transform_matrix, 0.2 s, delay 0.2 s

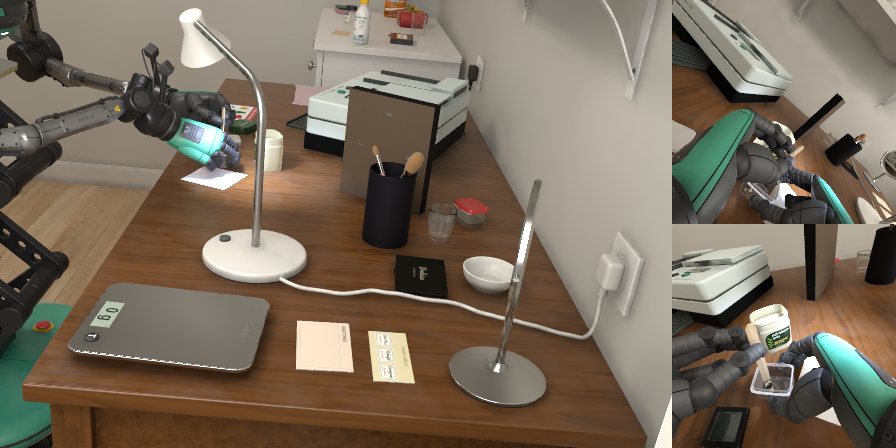R 509 46 19, 21 68 -70, 96 -28 2, 32, tips 15 21 124, 24 67 125, 7 68 125, -10 43 56, -22 42 51. L 506 67 91, 55 -82 -16, -83 -55 -5, 0, tips 15 -42 124, 24 -54 125, 7 -53 125, -11 -43 56, -22 -42 51. Base. Camera 737 -1382 529, 1 91 -41, 100 3 9
right matrix: 0.179 0.961 0.211 0.509 0.681 -0.276 0.679 0.046 0.710 0.022 -0.704 0.019; gripper: 0.032; thumb: 0.015 0.021 0.124; index: 0.024 0.067 0.125; middle: 0.007 0.068 0.125; ring: -0.010 0.043 0.056; little: -0.022 0.042 0.051
left matrix: 0.048 -0.834 0.549 0.506 -0.166 -0.549 -0.819 0.067 0.985 -0.052 -0.165 0.091; gripper: 0.000; thumb: 0.015 -0.042 0.124; index: 0.024 -0.054 0.125; middle: 0.007 -0.053 0.125; ring: -0.011 -0.043 0.056; little: -0.022 -0.042 0.051
base: 0.000 0.000 0.000

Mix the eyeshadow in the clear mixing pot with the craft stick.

right matrix: 0.179 0.961 0.211 0.509 0.681 -0.276 0.679 0.047 0.710 0.022 -0.703 0.019; gripper: 0.017; thumb: 0.016 0.042 0.119; index: 0.023 0.058 0.123; middle: 0.006 0.059 0.121; ring: -0.010 0.042 0.056; little: -0.021 0.042 0.051
left thumb: 0.015 -0.058 0.117; index: 0.023 -0.047 0.122; middle: 0.006 -0.044 0.120
